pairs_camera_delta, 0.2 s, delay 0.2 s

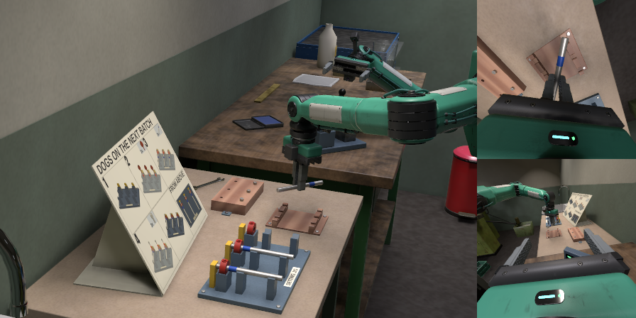R 333 -269 2408, -40 35 -85, -91 -25 33, 110. L 159 67 1987, -5 94 33, 53 30 -79, 11. Base. Camera 812, 6 -94 -33

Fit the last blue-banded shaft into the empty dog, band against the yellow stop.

R: position x=+0 y=+0 z=+0 rotation rx=+0.0 ry=+0.0 rz=+0.1 | L: position x=+0 y=-4 z=-1 rotation rx=+2.7 ry=-49.0 rz=-17.0 grip=-10 | base forward=+0 left=+0 turn_left=+0.0
